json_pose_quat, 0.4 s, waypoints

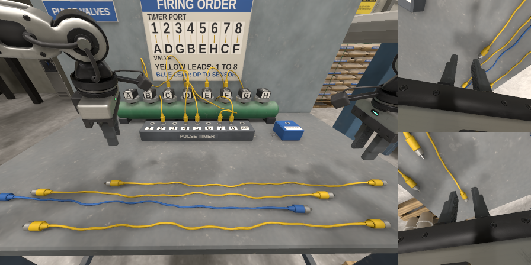R 396 -397 110, 9 -20 -97, 98 -16 13, 26. L 422 213 132, 16 17 -97, -94 -27 -20, 26. Base. Head 0 32. Camera 130 0 327, 84 0 -54, 0 -100 0
{"right": {"position": [0.396, -0.397, 0.110], "rotation": [0.108, 0.761, 0.638, -0.030], "gripper": 0.026}, "left": {"position": [0.422, 0.213, 0.132], "rotation": [0.115, -0.798, 0.592, -0.013], "gripper": 0.026}, "base": [0.000, 0.000, 0.000], "head": [0.001, 0.565]}

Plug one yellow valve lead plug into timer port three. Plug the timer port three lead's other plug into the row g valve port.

{"right": {"position": [0.379, -0.452, 0.097], "rotation": [0.141, 0.711, 0.678, -0.121]}, "left": {"position": [0.383, 0.209, 0.100], "rotation": [0.142, -0.728, 0.662, 0.108]}}
